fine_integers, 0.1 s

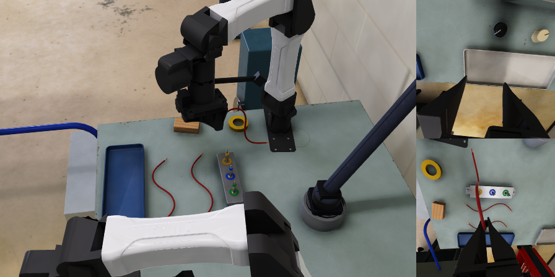R 241 -134 172, 0 9 -100, -37 92 9, 9. L 399 297 127, 0 0 -100, 0 100 0, 75. Camera 292 608 900, -2 -69 -72, -100 3 1
24089,-13389,17190,-5912,30652,1446,928,39861,29698,12726,5,31400,-70,7500

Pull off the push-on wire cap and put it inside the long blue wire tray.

25547,-12719,18136,-7345,29791,1276,575,39851,29690,12720,9,31403,-70,7500
